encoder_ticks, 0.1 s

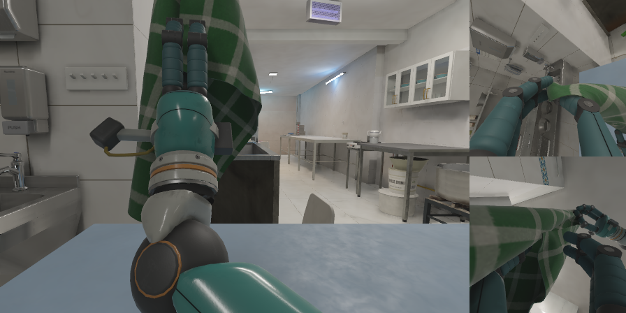R joints 40 0 -41 89 59 51 -66, 497 58 1195, 57 7 82, -81 -14 57, 46, tips 0 -32 146, 12 31 147, -12 31 147. L joints 140 27 -84 62 60 -115 113, 528 73 1443, 69 64 -36, 10 -56 -82, 0, tips 0 7 146, 12 0 147, -12 -3 146. Torso joints 489. Base. Head 0 7. Camera 201 0 1109, 99 0 -12, 0 -100 0
2508,2047,1582,3056,2714,2625,1300,46,0,-32,146,12,31,147,-12,31,147,3642,2354,1096,2758,2731,736,3336,0,0,7,146,12,0,147,-12,-3,146,489,0,0,2048,2048,2126

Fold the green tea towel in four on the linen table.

2512,2046,1585,3054,2716,2622,1300,46,0,-31,146,12,31,147,-12,31,147,3642,2354,1096,2758,2731,736,3336,0,0,-20,130,12,20,135,-12,17,136,489,0,0,2048,2046,2126
